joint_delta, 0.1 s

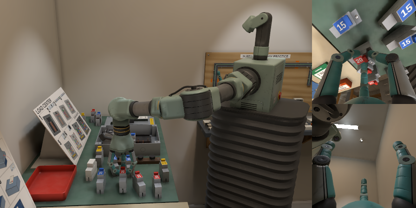R joints -19 20 -11 136 -151 -78 -24, 205 -202 345, -1 15 99, 90 -43 7, 142, tips 0 -82 147, 71 41 147, -71 41 147. L joints 34 92 -46 91 -116 93 -82, 336 616 77, 0 0 -100, 59 -81 0, 22, tips 0 18 145, 17 -9 146, -17 -9 146. Torso joints 387. Base. Camera -259 1302 604, 52 -80 -29, -84 -55 1

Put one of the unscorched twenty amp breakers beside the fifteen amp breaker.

R500500500500500499500500t500500500i500500500m500500500 L530518556513469609464485t500488495i482509490m517508491 B500500500
